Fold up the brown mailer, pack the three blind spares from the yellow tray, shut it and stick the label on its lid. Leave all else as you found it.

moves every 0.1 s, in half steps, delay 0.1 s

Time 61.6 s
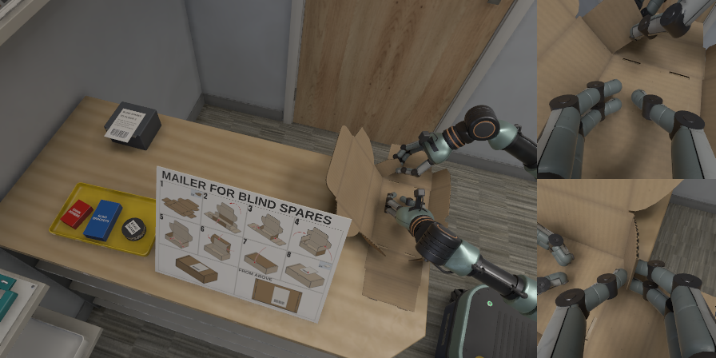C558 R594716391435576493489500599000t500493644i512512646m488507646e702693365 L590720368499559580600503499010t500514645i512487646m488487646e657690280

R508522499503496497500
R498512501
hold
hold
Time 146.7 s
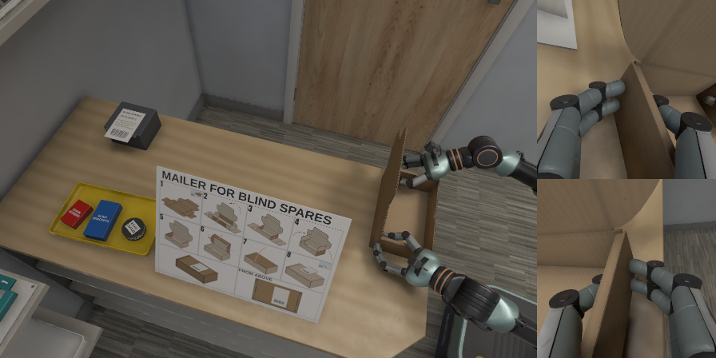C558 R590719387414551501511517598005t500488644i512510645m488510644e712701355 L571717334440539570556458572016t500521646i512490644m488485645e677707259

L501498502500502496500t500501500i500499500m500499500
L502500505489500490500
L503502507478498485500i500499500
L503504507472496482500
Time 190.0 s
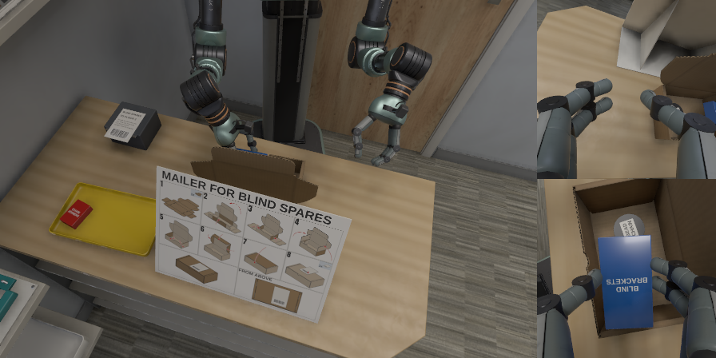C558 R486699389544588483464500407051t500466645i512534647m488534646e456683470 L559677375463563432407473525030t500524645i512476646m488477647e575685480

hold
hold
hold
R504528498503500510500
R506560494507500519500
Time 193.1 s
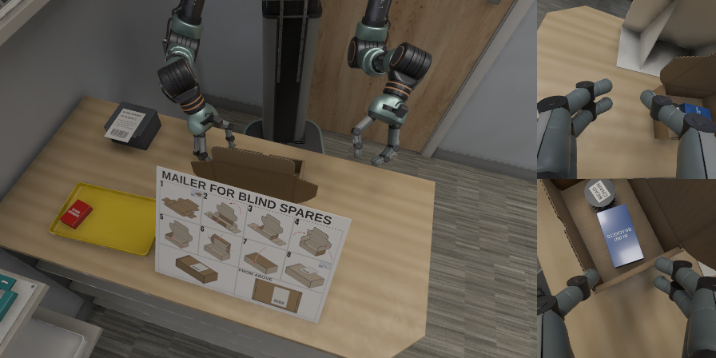C558 R465700395536589471438500422062t500460645i512539647m488539646e434681481 L559677375463563432407473525030t500524645i512476646m488477647e576685480

R415492515500538500500
R413494507500538500500
R416494497500538500500m500499500
R414496491500538500500
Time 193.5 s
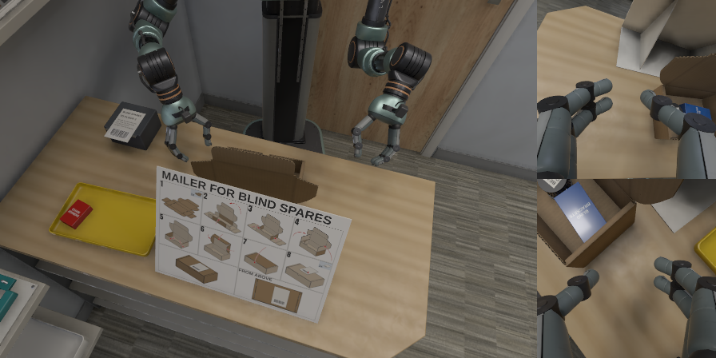C558 R444699396525589462417500445061t500460645i512538647m488539646e406664493 L559677375463563432407473525030t500524645i512476646m488477647e576685480

R417498484500538500500t500504500i500497500m500497500
R416500475500538500500t500501500i500499500m500499500
R418502470500536500500t500504500i500497500m500497500
R415502463500538502500t500499500i500499500m500499500
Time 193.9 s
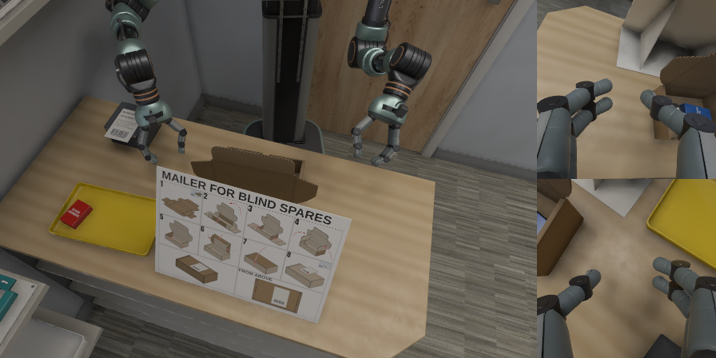C558 R426699391515589457405501469057t500463645i512537647m488537646e397654493 L559677375463563432407473525030t500524645i512476646m488477647e575685480

R415502459500538502500t500499500i500500499
R417502457500538500500t500499500i500500499
R417502457500538502500i500501500
R415502457500538502500t500501500i500499500m500499500
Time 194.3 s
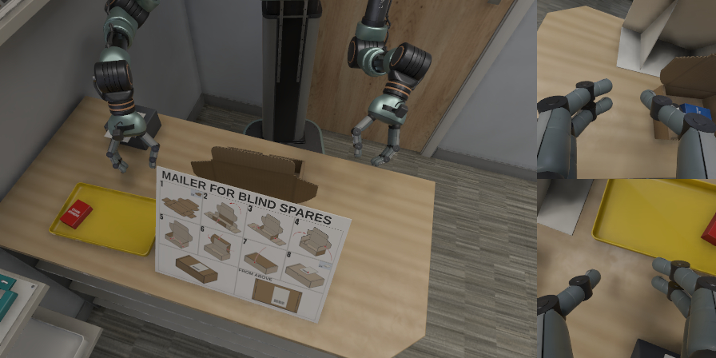C558 R407700382502589455400501497057t500462645i512536646m488536646e400656487 L559677375463563432407473525030t500524645i512476646m488477647e575685480

R419502460500538502500i500500501
R419502460500538502500
R417502457498538502500t500501500i500499500
R417502457498538502500i500499500
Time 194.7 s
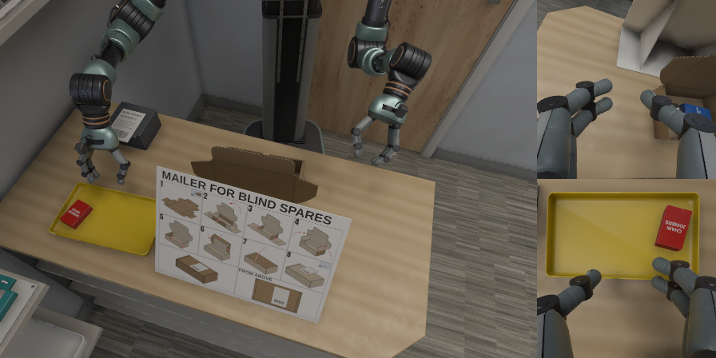C558 R389701372490589456403501524056t500463645i512536647m488536646e405658477 L559677375463563432407473525030t500524645i512476646m488477647e575685480

R415502457500538502500t500504500i500497500m500497500
R423500460500536502500t500501500i500499500m500499500
R454498474500522504500
R485496491500508504500
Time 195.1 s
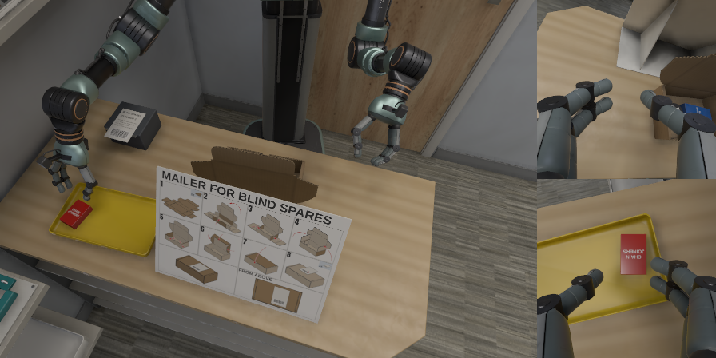C558 R373702364480589460411501546052t500465645i512534647m488534647e410656463 L559677374463563432407473525030t500524645i512476646m488477647e575685480

Rt500499500
hold
hold
R502498502
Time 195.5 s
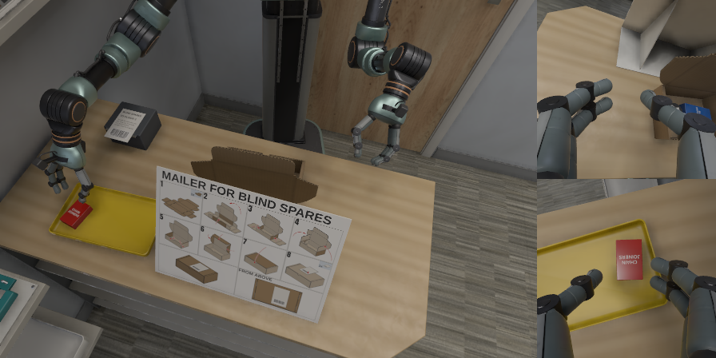C558 R373702364479589460411500547053t500464645i512535647m488535647e410656463 L559677375463563432407473525030t500524645i512476646m488477647e575685480

hold
R504496502
hold
hold
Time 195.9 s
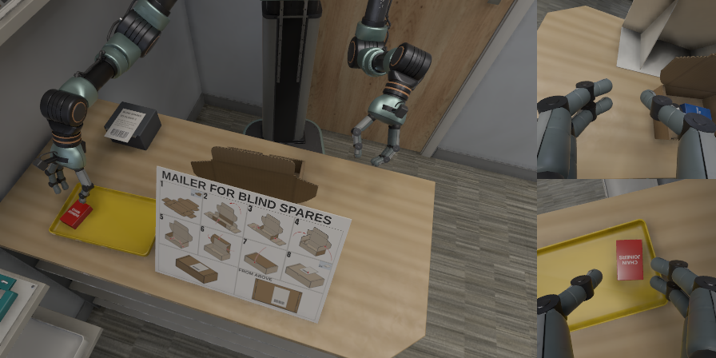C558 R373702364479589460411500546053t500464645i512535647m488535647e410657463 L559677375463563432407473525030t500524645i512476646m488477647e575685480

hold
R492522495506502494500
R485550489515504491500
R489560487515502493500
R496556494508500497500
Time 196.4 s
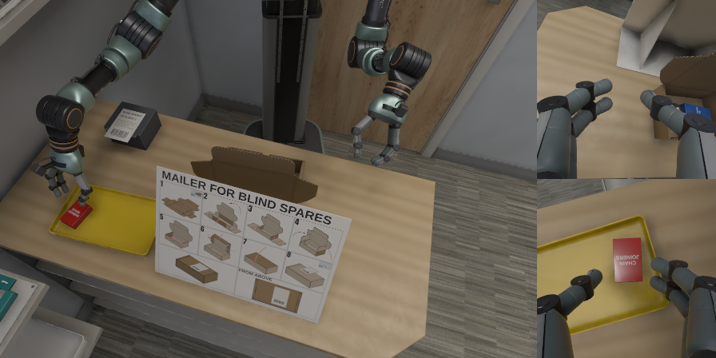C558 R371709363482592466412500548053t500464645i512535647m488535647e415653454 L559677375463563432407473525030t500524645i512476646m488477647e575685480

R500546500
R502536504
R502522504
hold
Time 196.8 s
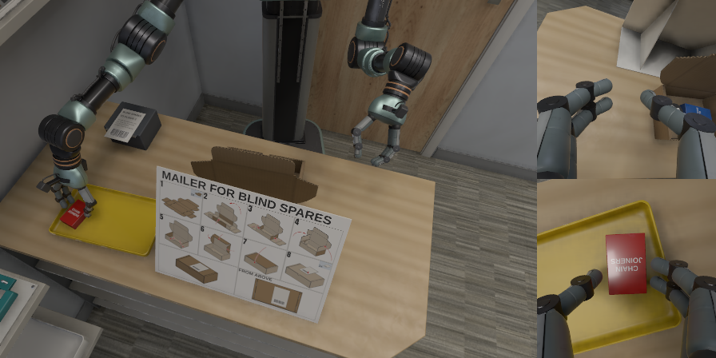C558 R370719362483593469412500548053t500464645i512535647m488535647e418652450 L559677375463563432407473525030t500524645i512476646m488477647e575685480

R504498502
Rt500502500i500498500m500498500
Rt500505500i500495500m500495500
hold
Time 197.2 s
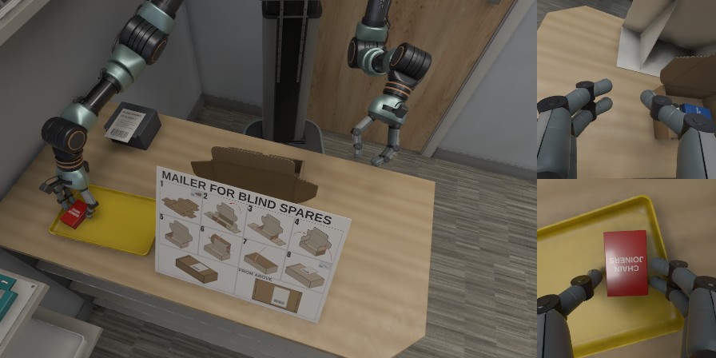C558 R371720362483593468412500548052t500465645i512534647m488534647e418652450 L559677375463563432407473525030t500524645i512476646m488477647e575685480

Rt500501500i500499500m500499500
R502496502t500505499i500496499m500496499
Rt500501500i500499500m500499500
Rt500506499i500495499m500496499
Rt500509498i500492499m500493499
Rt500511497i500491498m500492498
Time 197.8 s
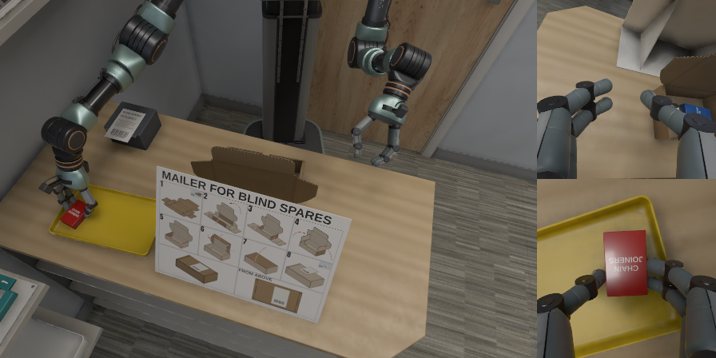C558 R371720362483593468412500548042t500470645i512529646m488529646e418652450 L559677375463563432407473525030t500524645i512476646m488477647e575685480

Rt500511497i500491498m500491498
Rt500511497
Rt500512497i500490498m500490498
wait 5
R502494504
hold
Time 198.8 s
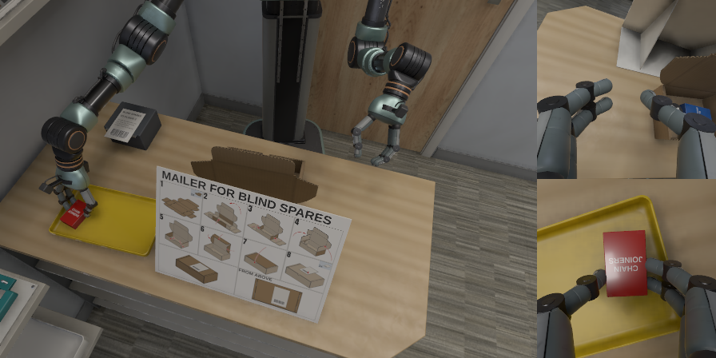C558 R371720362483593468412500548040t500471645i512528646m488528646e418652450 L559677375463563432407473525030t500524645i512476646m488477647e575685480

hold
R506458504
R513424509500496500500
R536426523498488500500
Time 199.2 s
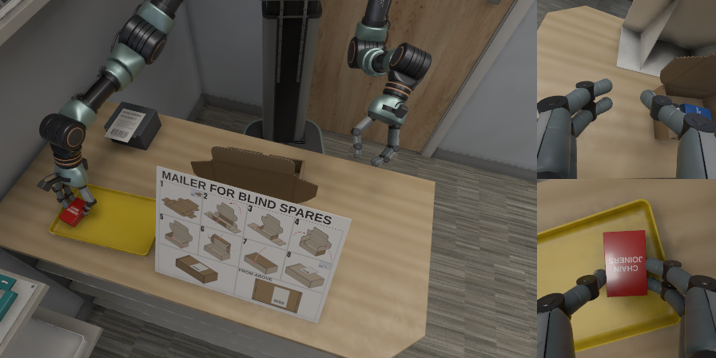C558 R372712363483593468412500547039t500471645i512528646m488528646e415654454 L558677374463563432407473525030t500524645i512476646m488477647e575685480

R561454537498478498500
R581470546498470498500
R592476551498466500500t500513497m500488498
R602482556498464498500
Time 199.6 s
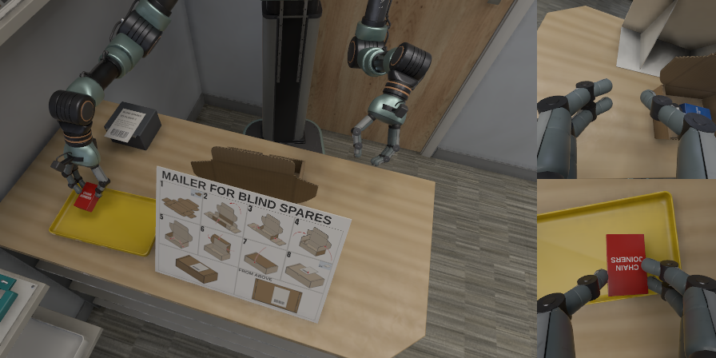C558 R387705371489593464404500529037t500472645i512524646m488529646e409660470 L558677375463563432407473525030t500524645i512476646m488477647e576685480

R602484556498462498500
R602484556498462498500
R602482556498462498500m500486497
R602482556498462496500
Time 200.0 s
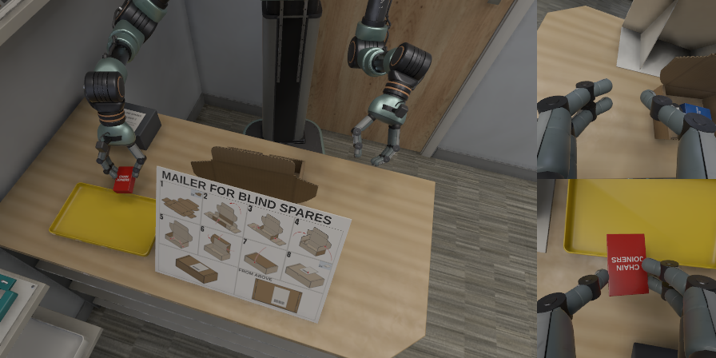C558 R409702383500592461400501502037t500473645i512525646m488529647e403660484 L559677375463563432407473525030t500524645i512476646m488477647e576685480

R604482558498462496500
R602484556496462498500
R602484556496462498500
R602484554498462498500
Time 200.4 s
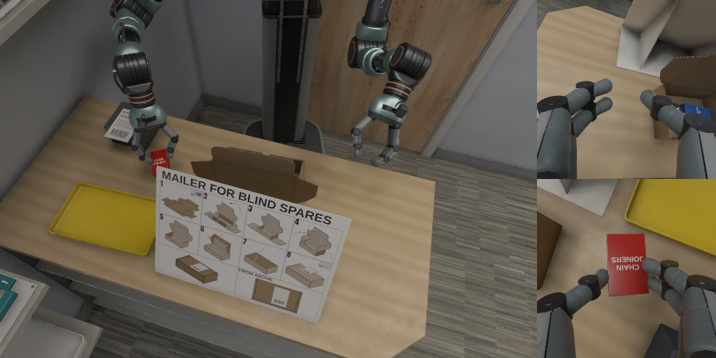C558 R428699393511591460402502478037t500473645i512525646m488529647e401658491 L559677375463563432407473525030t500524645i512476646m488477647e575685480

R601484548498460498500
R597486538498460498500
R592490529498460498500
R587492515496460498500
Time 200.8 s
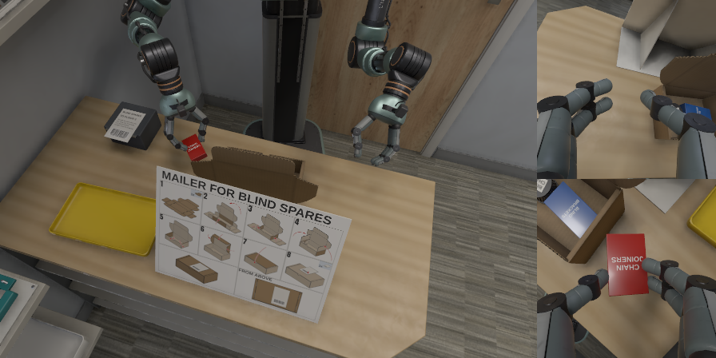C558 R449696402522590464412502452037t500473645i512525646m488529647e405664494 L559677375463563432407473525030t500524645i512476646m488477647e575685480

R582496502496460498500
R575500490498460500500
R566504479498460500500
R563506469498460498500
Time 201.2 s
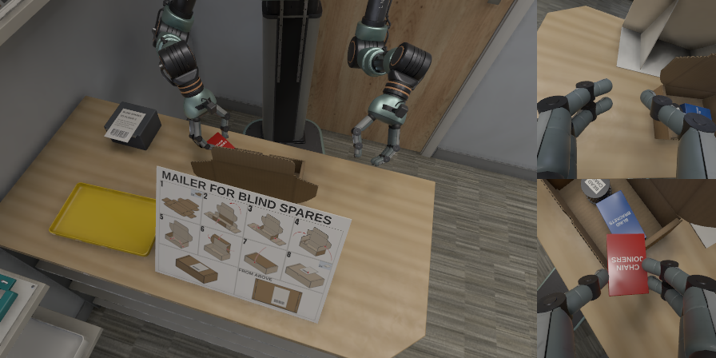C558 R465696402533589470430502428037t500473645i512525646m488529647e425678489 L559677375463563432407473525030t500524645i512476646m488477647e575685480

R557508460496462498500
R554508456496462500500
R554508456496460500500
R543504467498468500500
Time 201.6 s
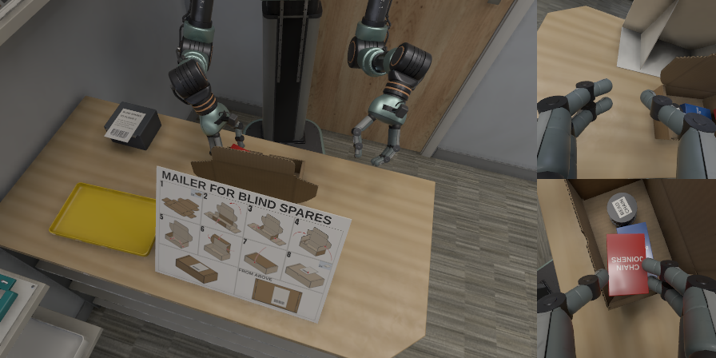C558 R478698393542588479454501411037t500473645i512525646m488529647e444683477 L559677375463563432407473525030t500524645i512476646m488477647e575685480

R521500488
hold
R500498504498500500500
hold
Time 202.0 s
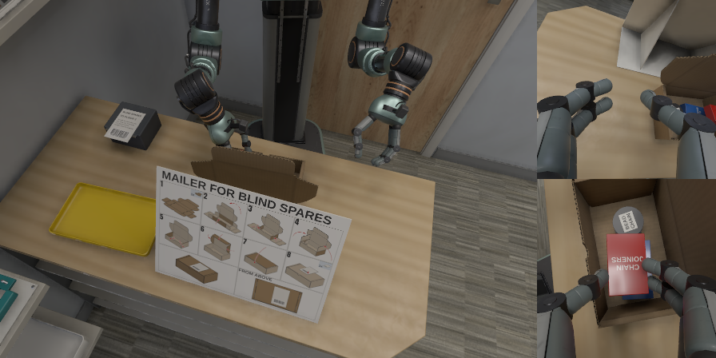C558 R482699390544588483464500407037t500473645i512525646m488529647e452683471 L559677375463563432407473525030t500524645i512476646m488477647e575685480

hold
R494522496492502501500
R489546489482502501500
R491552489480500500500
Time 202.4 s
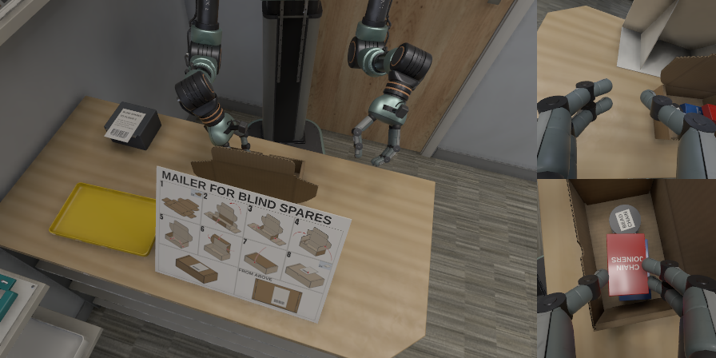C558 R481704388543587477463494407037t500473645i512525646m488529647e451684475 L559677375463563432407473525030t500524645i512476646m488477647e575685480

R493544491484500501500
R496536496
R498526500496502502500t500509498i500496499m500489497
R502512500t500503499i500499499m500496499
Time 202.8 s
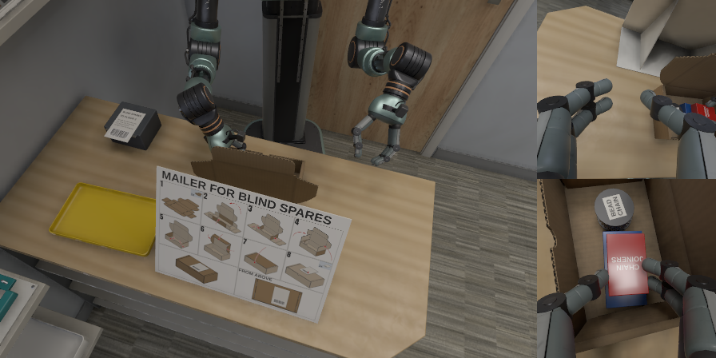C558 R480712387543586471463487408037t500473645i512525646m488529647e451685479 L559677375463563432407473525030t500524645i512476646m488477647e575685480

R502502502t500499500i500501500m500501500
Rt500498500i500502500m500502500
Rt500497500i500504500m500503500
hold
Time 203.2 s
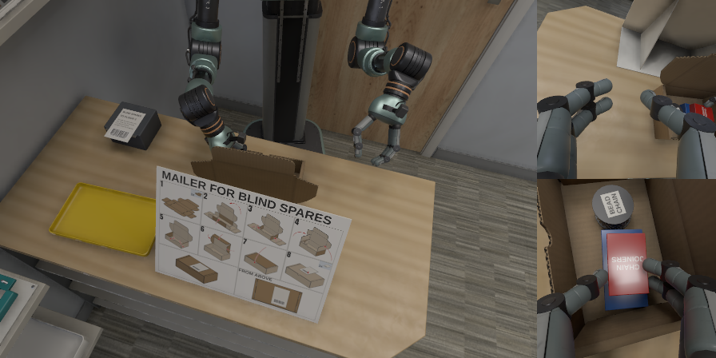C558 R480713387542586470463487408040t500471645i512526646m488531647e451686480 L559677375463563432407473525030t500524645i512476646m488477647e575685480

hold
Rt500499500i500503501m500499500
Rt500495501i500506501m500502500 L502496500498502500500
Ri500506501m500503500 L506492496494514496500
R500494502t500495500i500505500 L515486489489526491500
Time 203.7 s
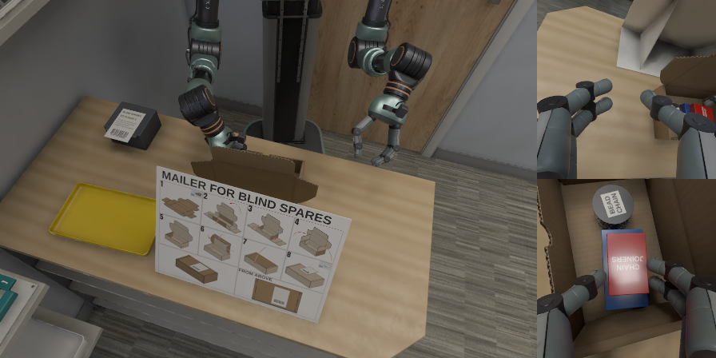C558 R480713387542586470463487408048t500467646i512532647m488533647e451686480 L559676374462562432408473527030t500524645i512476646m488477647e578685479

R503470508 L519482485485532491500
R505446512500502498500t500500499i500500499m500500499 L519482485485534491500
R507444513502512494500t500501500i500499500m500499500 L519482489485534491500
R507454509507522490500t500501500i500500501 L517480487485532491500
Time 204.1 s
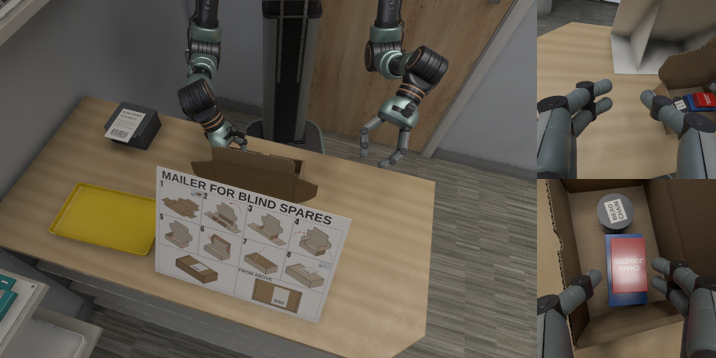C558 R481707388543585470462487408054t500463645i512535646m488535647e450685479 L562674371452559435414483548030t500524645i512476646m488477647e589683475

R510468505509528489500t500504500i500497500m500497500 L517480485485532491500
R510480501511530487500t500503500i500497500m500497500 L517480485485534491500
R510490499511532487500t500503500 L517482485485534491500
R510490499509532487500t500507499i500494499m500494499 L517482485485534489500t500501500m500499500
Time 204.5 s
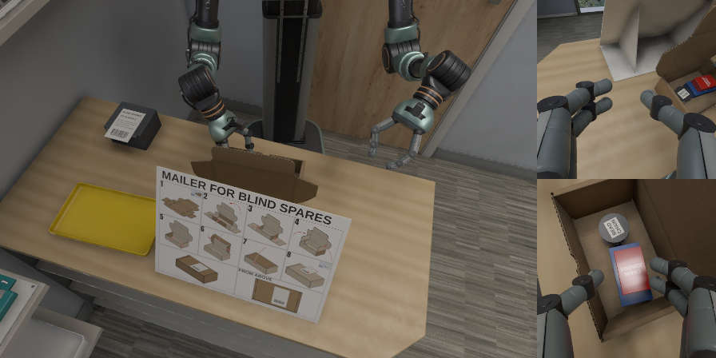C558 R483700388543584467442498418048t500467645i512533647m488532647e451685479 L566669368440556443430497571030t500524645i512476646m488477647e603678468

R508492499509532487500t500502500i500499500m500498500 L515482487485532489500
R508492499509532487500t500506499i500495499m500495499 L515480487485532491500
R508494499509532487500t500501500i500499500m500499500 L515480487487532491500
R508494499511532487500t500505499i500496499m500496499 L515480485485532491500
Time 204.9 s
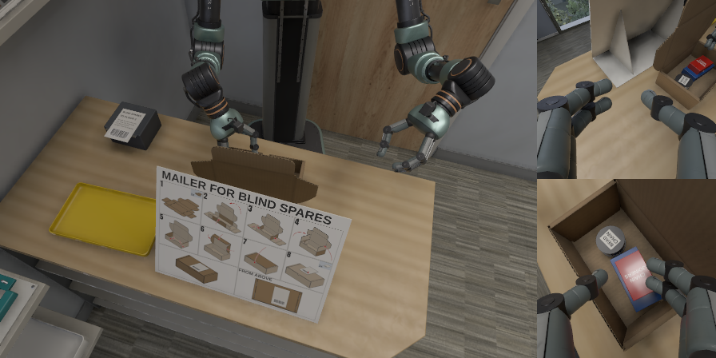C558 R485698388543582462425509435039t500472645i512529646m488528646e454686481 L569666365431555452449510585032t500525645i512476646m488476647e607672461

R508494499511532487500t500500501i500500501m500500501 L517482485485534489500
R510494497509532487500t500504500i500497500m500497500 L517482485485532489500
R508494499509532487500t500500501i500498501m500498501 L515480485485532491500
R508494499509532487500t500502500i500498500m500498500 L513480487485532491500
